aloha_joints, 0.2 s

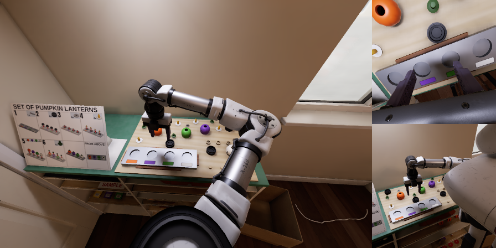R joints 49 97 -77 118 -78 98 -93, 650 73 1015, -1 -1 -100, -29 -96 1, 66. Torso joints 652. Base. Camera 253 -8 1449, 73 -7 -68, -9 -100 0
[0.863, 1.685, -1.350, 2.060, -1.361, 1.716, -1.618, 0.60, 0.652, 0.000, 0.000, 0.000]

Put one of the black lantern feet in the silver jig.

[0.903, 1.645, -1.417, 2.015, -1.445, 1.686, -1.689, 0.60, 0.652, 0.000, 0.000, 0.000]
